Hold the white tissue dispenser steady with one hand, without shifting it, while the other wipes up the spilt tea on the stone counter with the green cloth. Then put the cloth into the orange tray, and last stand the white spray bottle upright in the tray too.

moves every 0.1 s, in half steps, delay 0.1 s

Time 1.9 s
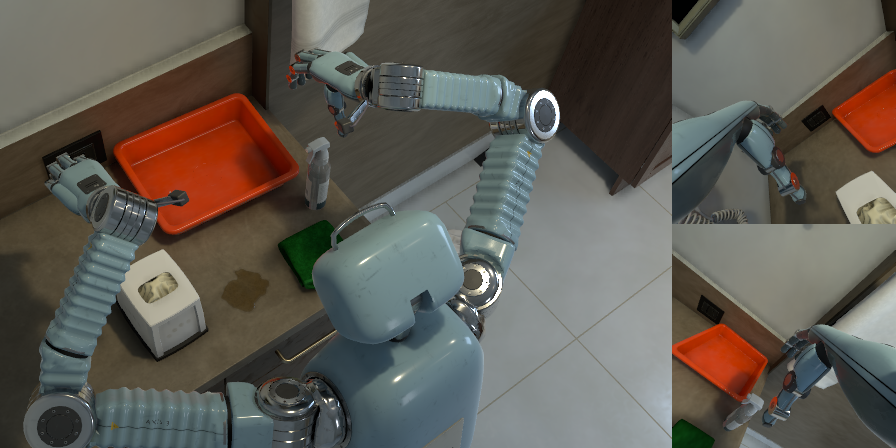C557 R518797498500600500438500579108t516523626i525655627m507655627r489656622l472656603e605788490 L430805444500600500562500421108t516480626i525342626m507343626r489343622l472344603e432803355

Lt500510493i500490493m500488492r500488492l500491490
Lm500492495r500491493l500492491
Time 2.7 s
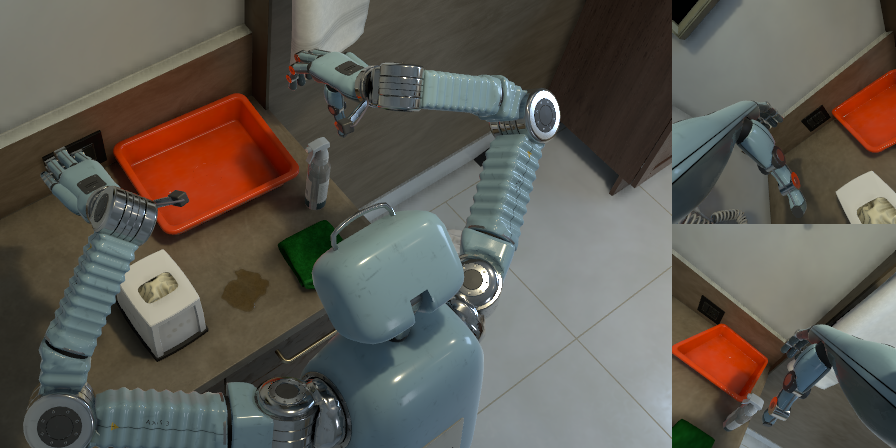C557 R518798498500600500437500577105t516527627i525648628m507648627r489649623l473651606e606788490 L430806443500600500560500420108t516490619i525330618m507330618r489329613l472334593e432804354

R505536482500474500500t500507499i500495500m500495500r500495500l500496500 L515518494500526500500
R507544479500468500500i500495500m500495500r500495500l500496499 L517522493500532500500
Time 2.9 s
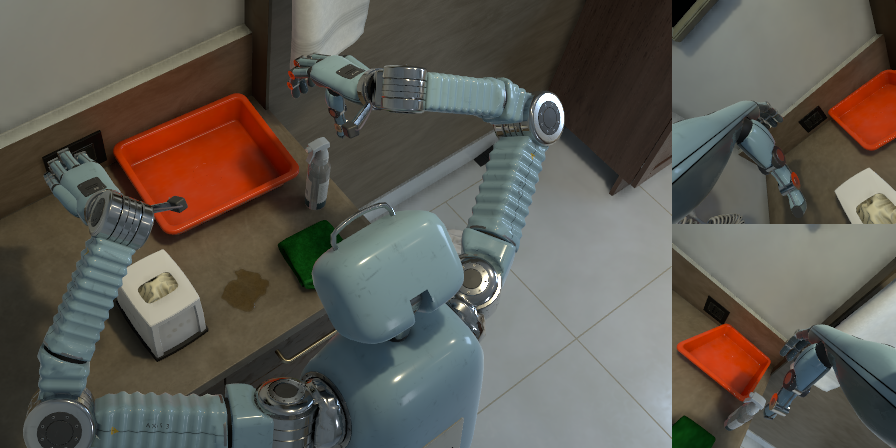C557 R518801496500600500431500572091t516534628i525642627m507642627r489642622l473643607e611791489 L431808443500600500553500415108t516490619i525330618m507330618r489329613l472334593e433806351

R507548479500466500500 L516524491500534500500
R508548477499466502500l500498500 L516526491500534500500
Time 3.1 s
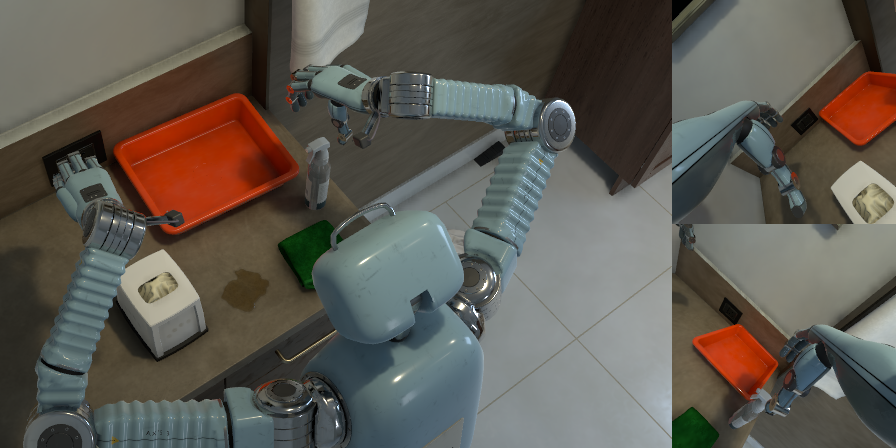C557 R519807494500600501422500563089t516534629i525639627m506640627r489640622l473642606e617793487 L433810442500600500542500409108t516490619i525330618m507330618r489329613l472334593e433808346

R508546477497466501500t500504499 L515526493500534500500
R508546477498464499500 L515524493498534499500
